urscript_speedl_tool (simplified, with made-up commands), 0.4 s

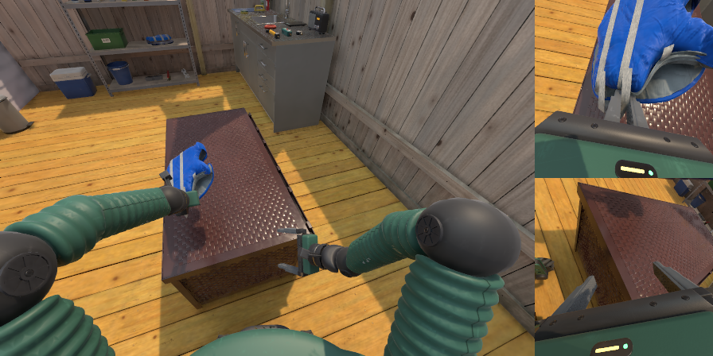R 53 699 338, -62 65 45, -2 -59 81, 110. L -296 608 474, -19 78 59, 96 3 27, 12. Base. Camera 1354, 0 71 70, 100 0 0

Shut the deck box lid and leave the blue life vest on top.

right: speedl(in_tool([-0.001, 0.002, 0.000, 0.00, 0.00, 0.00]), a=5)
right: rq_move(0)
left: speedl(in_tool([-0.119, 0.134, 0.091, 0.07, -0.24, 0.05]), a=5)
left: rq_move(255)
set_base([0.000, 0.000, 0.000])
